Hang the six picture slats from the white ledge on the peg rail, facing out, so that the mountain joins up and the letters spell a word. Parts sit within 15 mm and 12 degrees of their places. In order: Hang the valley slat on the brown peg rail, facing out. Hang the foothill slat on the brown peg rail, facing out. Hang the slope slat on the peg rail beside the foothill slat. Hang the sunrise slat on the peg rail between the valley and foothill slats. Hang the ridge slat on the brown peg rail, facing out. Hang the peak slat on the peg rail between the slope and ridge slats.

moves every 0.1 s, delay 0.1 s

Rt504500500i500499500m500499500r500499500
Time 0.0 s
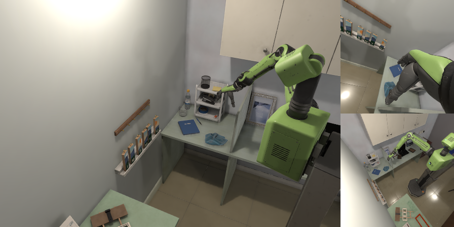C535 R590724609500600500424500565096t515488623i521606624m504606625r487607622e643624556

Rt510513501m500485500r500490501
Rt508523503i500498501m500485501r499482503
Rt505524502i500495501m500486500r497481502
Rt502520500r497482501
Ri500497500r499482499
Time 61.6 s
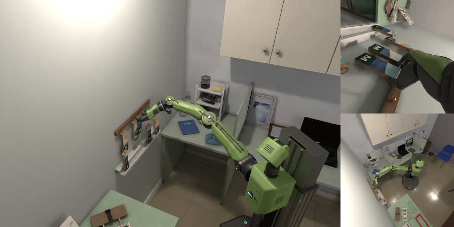C535 R452755616413533536465510407043t529529623i521584624m504589625r490538559e564745590

R500499499498501498500
hold
hold
hold
hold
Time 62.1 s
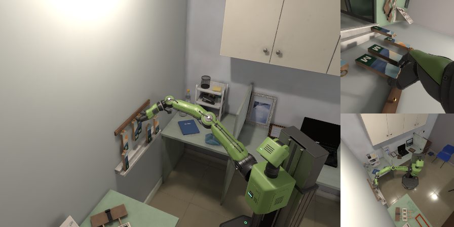C535 R452755616414536536464509407043t529529623i521584624m504589625r490538559e563745588

Rt498494500i500507500
Rt498490500i500510500
Rt497488500i500513499
Rt498494501i500504500
Rt500502501i500497500
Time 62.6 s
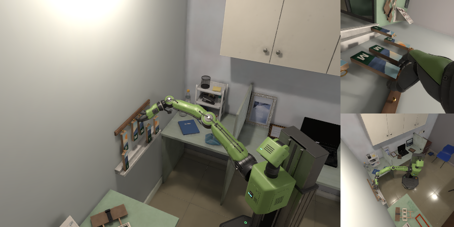C535 R452755616414536536464509407058t527519623i521594624m504589625r490538559e563745588

Rt501505501i500492501
Rt500504501i500494501
Rt499501501m500501500
Rt498499501
hold
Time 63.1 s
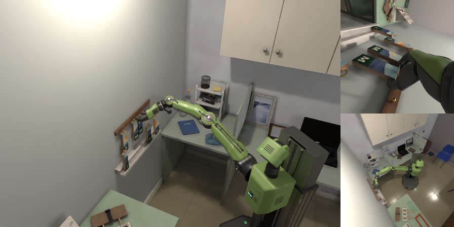C535 R452755616414536536464509407051t526522624i521588625m504589625r490538559e563745588

R500500500i500501500
hold
hold
hold
hold
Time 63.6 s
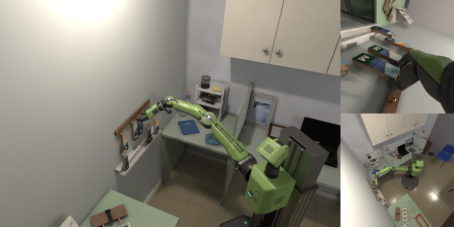C535 R452755616414536536464509407053t525521625i521588625m504590625r490538559e563745588

R500496500498501500500
R501492499496502501500
R503488498496501501500
R506487497497499500500t499500500
R512487496497495498500
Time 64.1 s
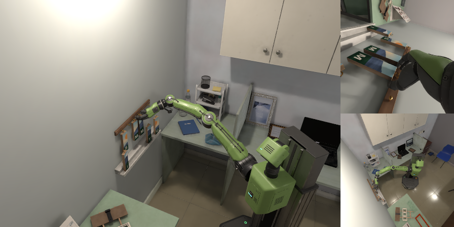C535 R453752615414537536463504407053t525521625i521588625m504590625r490538559e564744588

R518491494496492496500
R521500495496490495500
R521509499496490495500
R519521508497493494500
R517531517498496494500
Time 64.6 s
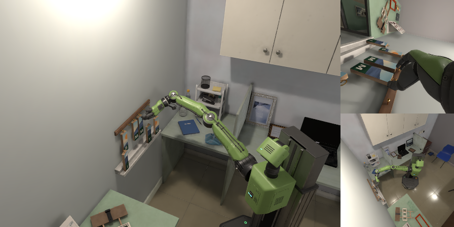C535 R462752613413545520477500403053t524522625i521588625m504590625r490538559e565744590

R515538523499499494500
R513539526499501495500
R511534524500502496500
R509528520500503497500
R506519513500502497500
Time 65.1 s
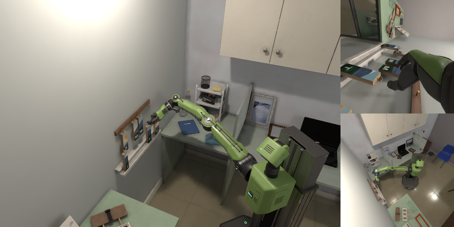C535 R470771625417553519478500403053t524522625i521588625m504590625r490538559e565754594

R504512508
R502505504500501499500
hold
hold
hold
hold
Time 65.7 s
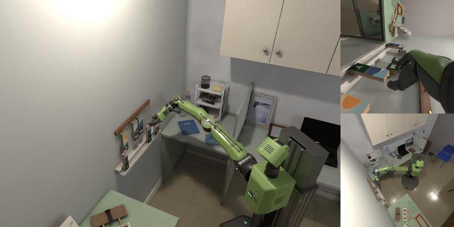C535 R471776629419555521475500403053t524522625i521588625m504590625r490538559e565757595

B500500499
B504500489
B510500472
R500500501 B515499456
R501500502 B516499450
B514499458
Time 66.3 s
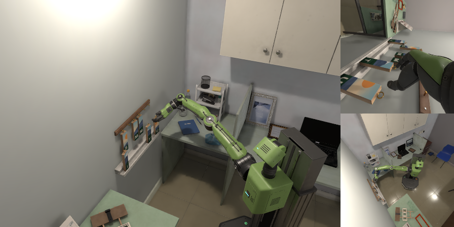C535 R480776643421555528467501406053t524521625i521588625m504590625r490538559e569757599

B508500476
R499500498
R498499498
R499499499
hold
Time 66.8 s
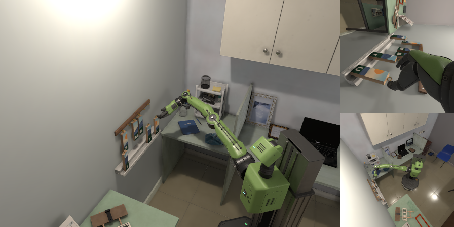C535 R486775651423555533461500408053t524521625i521588625m504590625r490538559e574757604

hold
hold
R498503501501501500500
R495507502502501501500
R490514503502503502500
R487519505502505502500
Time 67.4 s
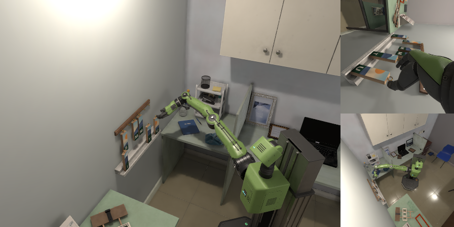C535 R485777651423554534460502408053t524521625i521588625m504590625r490538559e574757604

R486520506502506502500
R486517505502507502500
R489512504501506502500
R494507502501504502500
R497503501
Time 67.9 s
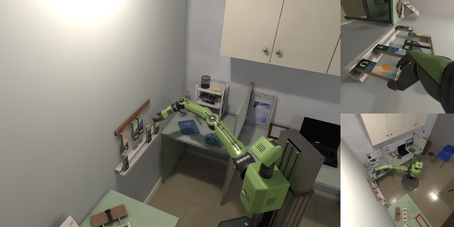C535 R479786654426550544451503413053t524521625i521588625m504590625r490538559e575760605

hold
hold
hold
Rt500507500i500496500
Rt500510500
hold
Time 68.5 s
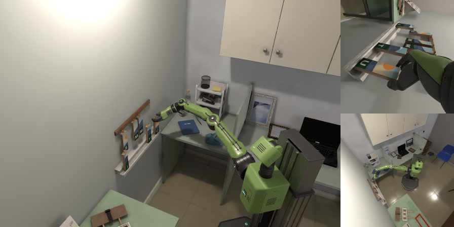C535 R478787655426549545450503414052t524522625i521588625m504590625r490538559e575761605

Rt500506500
Rt499507499i500497500
Rt499511497i500495500
Ri500493500
Rt499509497i500490500
